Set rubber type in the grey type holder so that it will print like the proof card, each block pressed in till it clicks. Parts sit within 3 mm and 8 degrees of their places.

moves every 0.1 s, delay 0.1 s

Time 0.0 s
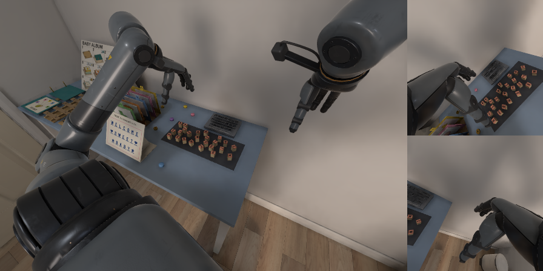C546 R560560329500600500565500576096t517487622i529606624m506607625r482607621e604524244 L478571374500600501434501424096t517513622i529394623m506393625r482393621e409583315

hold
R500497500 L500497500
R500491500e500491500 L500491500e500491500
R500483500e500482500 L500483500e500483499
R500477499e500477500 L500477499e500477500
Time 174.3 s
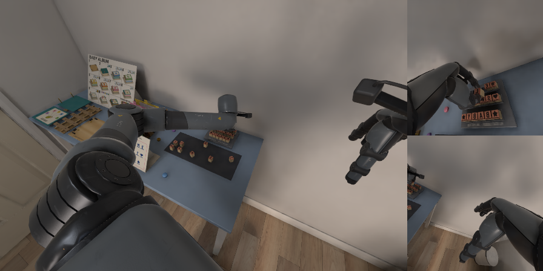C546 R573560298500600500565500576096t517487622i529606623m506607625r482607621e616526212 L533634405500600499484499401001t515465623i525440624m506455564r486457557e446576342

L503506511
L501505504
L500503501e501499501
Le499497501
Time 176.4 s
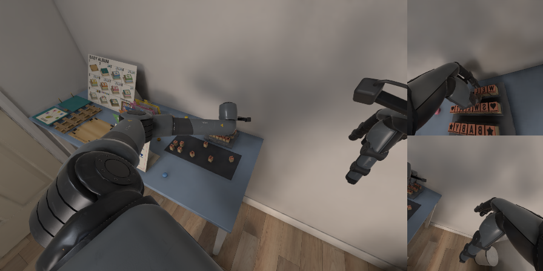C546 R573560298500600500565500576096t517487622i529606623m506607625r482607621e616526213 L533643408503600503492503400003t516467623i525439624m506455564r486457557e450580341

Lt500501500i500499500
Lt500502500i500498500
Lt500502500i500498500
Lt500503500i500497500
Li500498500
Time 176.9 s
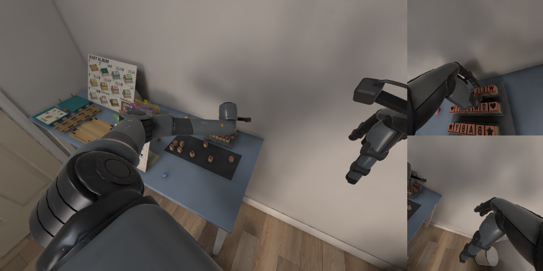C546 R573560298500600500565500576096t517487622i529606623m506607625r482607621e616525213 L533644408503600503492503400006t516469623i525437624m506455564r486457557e450580341

Lt500503500i500499500
Li500501500
Lt501502500
hold
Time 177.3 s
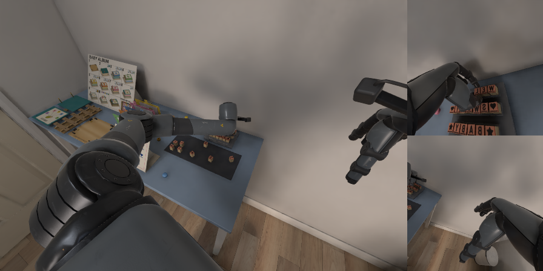C546 R573560298500600500565500576096t517487622i529606623m506607625r482607621e616525213 L533644408503600503492503400009t516471623i525436624m506455564r486457557e450580341

hold
L500499500
L500498500
L500495500t499501500
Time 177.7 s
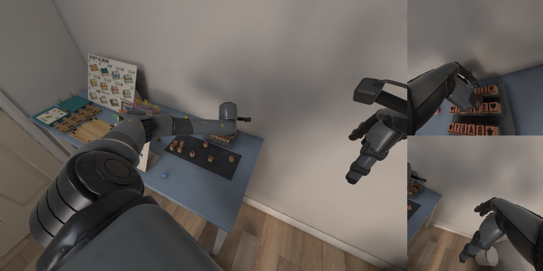C546 R573560298500600500565500576096t517487622i529606623m506607625r482607621e616525213 L533643408503600503492503400009t517471623i525436624m506455564r486457557e450580341

L500491499t499500500
L499484499t499500500i500499500m500501502r500501502
L499480497500501500500t500501500m500500506r500501505
L500486484500508500500t500501501i500498501m500500506r500501505
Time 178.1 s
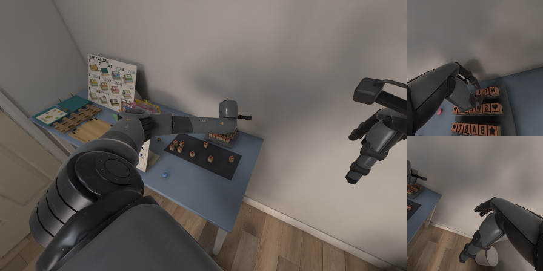C546 R573560298500600500565500576096t517487622i529606623m506607625r482607621e616525213 L533638408503600503492504400009t516472623i525436624m506456565r487458558e448578341

L500495468499517500500m500500506r500501506
L500500453499525501500i500499500m500500505r500501505e469485495
L500500443499531501500m500501505r500501504
L500500438498533502500m500500503
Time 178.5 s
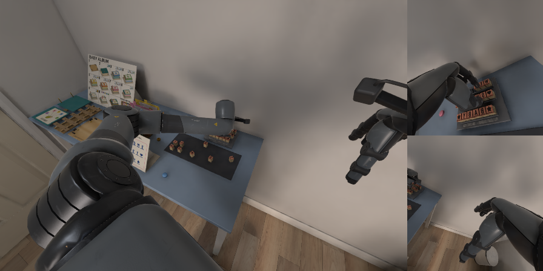C546 R573560298500600500565500576096t517487622i529606623m506607625r482607621e616525212 L533636392502600503464503407011t516473624i525435625m506456573r487459565e435572339

L501501438498533502500r500500501
L501504448498528501500
L500506459499522501500
L500507474499513501500
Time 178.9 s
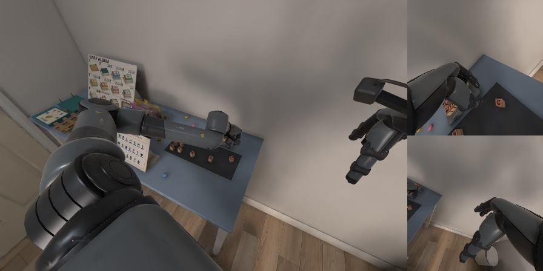C546 R573560298500600500565500576096t517487622i529606623m506607625r482607621e616526213 L533637368500600501427501432011t516473624i525434625m506456575r487460566e427567337

L500507487
L500505495
hold
L500501500
